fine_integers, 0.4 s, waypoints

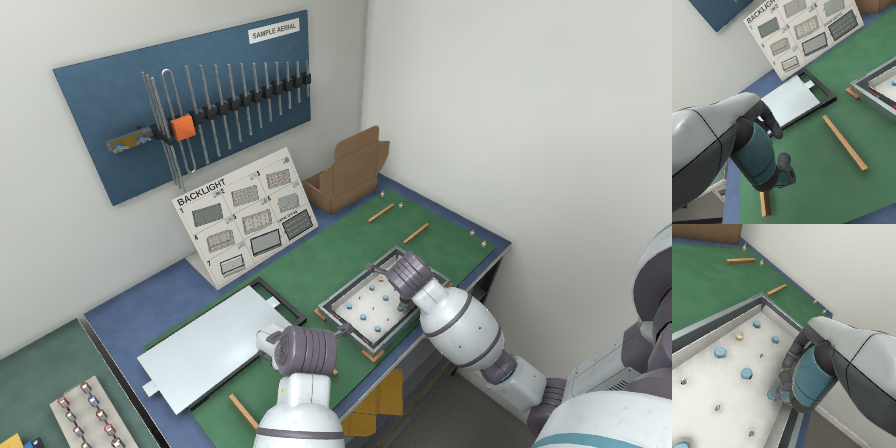R 518 -227 873, 1 0 -100, 18 -98 0, 0, tips 25 43 132, 27 70 135, 9 55 79. L 573 183 950, 0 -1 -100, -100 1 0, 16, tips 24 -33 133, 26 -84 135, 8 -55 93. Base. Camera 162 448 1783, 52 -54 -65, -71 -70 1
51814,-22715,87328,-31289,-2781,-209,0,2508,4291,13242,2719,7022,13486,873,5532,7897,57285,18336,94986,22115,-22266,131,1598,2401,-3271,13328,2561,-8366,13512,838,-5452,9293,0,0,0

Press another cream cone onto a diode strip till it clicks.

51752,-22737,85590,-31245,-2800,-44,0,2692,6315,12270,3109,5017,12343,872,5531,7860,57500,18284,94965,22118,-22267,117,1592,2392,-3293,13326,2536,-8335,13539,838,-5413,9297,3,-8,1
